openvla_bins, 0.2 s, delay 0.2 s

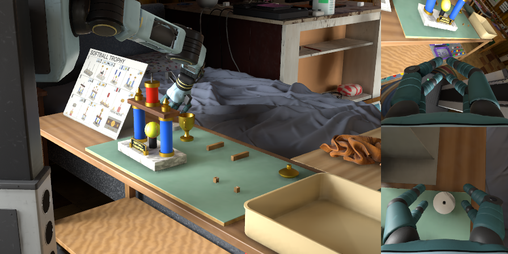R -72 -50 2019, -36 69 63, 73 -22 65, 69, tips 19 -43 131, 19 43 132, -19 43 131, -19 -43 131. L -483 -2 1687, 86 51 3, 15 -20 -97, 5, tips 19 11 131, 19 -10 131, -19 -12 131, -19 11 131. Base. Camera 654, 0 -95 -31

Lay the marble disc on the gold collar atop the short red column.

128 133 130 127 130 127 159 128 128 128 128 128 128 128 128 128 128 128 128 128 128 128 128 128 128 12 128 128 128 128 128 128 128 128 128 128 128 128 128 128 128
